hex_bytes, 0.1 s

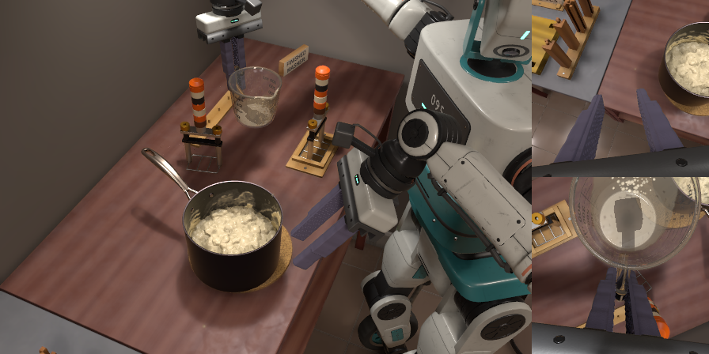R -62 678 995, 7 99 -12, -84 -1 -54, 12. L 58 638 510, -56 83 -1, -2 0 100, 44. Base. Camera 941, 0 69 72, 100 0 0

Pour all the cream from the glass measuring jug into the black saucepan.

8037F67FC7FB807805FFF800800800800800800A8C800800800
